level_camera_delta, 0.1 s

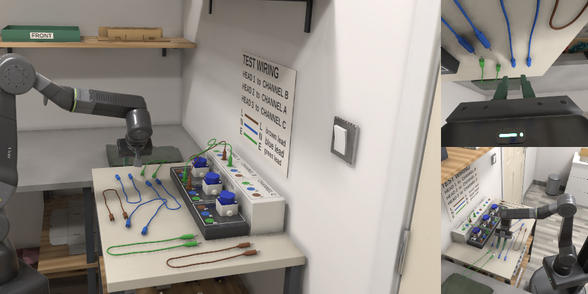R -286 565 1523, -24 76 61, -93 -1 -36, 27. Base. Camera 636, 1 31 95, 100 -4 0

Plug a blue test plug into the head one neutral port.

R500502503500501500500 B500500500
